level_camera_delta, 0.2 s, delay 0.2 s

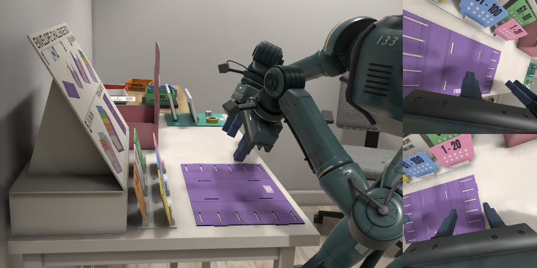R 86 312 1171, -41 90 -15, -13 10 99, 60. L 98 318 984, -32 85 42, -11 -47 88, 0. Base. Camera 414, 1 27 96, 100 -4 0

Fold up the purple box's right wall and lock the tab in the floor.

R493563499500500500500 L491564498500499500500
